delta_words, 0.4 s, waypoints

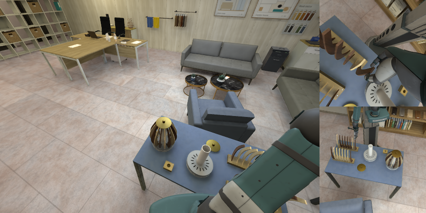R 490 777 258, 25 80 54, -34 60 -72, 16, tips 15 25 124, 15 69 125, 6 44 74. Base. Camera 1820, 0 66 75, 100 0 0

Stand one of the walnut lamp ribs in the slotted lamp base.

R right 1 away 2 tipaway 0 close 6t500505500i500497500m500500500
